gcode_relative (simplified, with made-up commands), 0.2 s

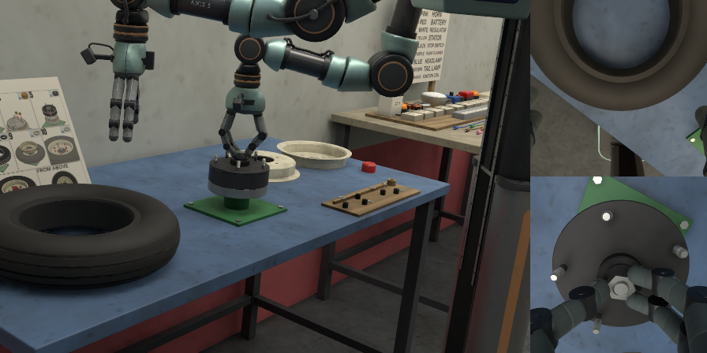R 426 -242 145, -1 0 -100, 98 -20 -1, 13, tips 0 -15 145, 12 16 146, -12 13 146. L 639 91 256, 0 0 -100, 0 -100 0, 126, tips 0 75 145, 12 -74 147, -12 -74 147. Base. Camera 451 1333 528, -5 -96 -27, -100 3 9

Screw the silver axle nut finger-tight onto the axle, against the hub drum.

T1 G91 G1 X-0.6 Y0.0 Z0.5 A0.1 B-0.2 C-6.8 S0.0
